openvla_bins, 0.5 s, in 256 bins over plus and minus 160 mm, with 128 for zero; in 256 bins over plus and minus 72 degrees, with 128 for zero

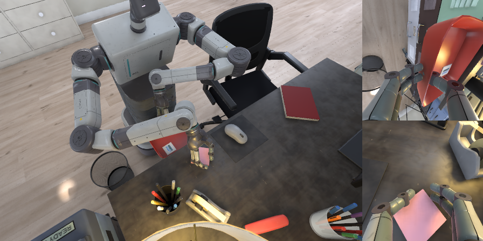R 107 168 741, 40 84 36, -70 53 -47, 30, tips 0 -24 145, 12 23 147, -12 23 147. L -81 15 928, 14 94 31, 51 20 -84, 0, tips 0 9 145, 12 -6 146, -12 -6 146. Camera 1489, -4 -56 -83

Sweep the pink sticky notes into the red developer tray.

77 89 152 128 125 122 61 128 128 128 128 128 128 128 128 128 128 128 128 128 128 128 0 128 128 128 128 128 128 128 128 128
